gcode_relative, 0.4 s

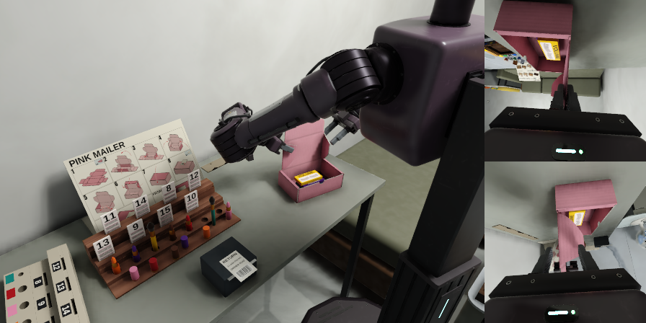R 477 -105 943, 1 81 -58, -100 1 -1, 50. L 488 68 938, -5 -82 -57, 100 -5 0, 7. Base. Camera -424 704 1606, 75 -36 -55, -44 -90 -1

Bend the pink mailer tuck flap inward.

T1 G91 G1 X28.7 Y-30.1 Z45.8 A-16.1 B-5.3 C-2.1 S53.5
T2 G91 G1 X-0.3 Y-0.9 Z0.2 A0.0 B0.0 C0.0 S4.4
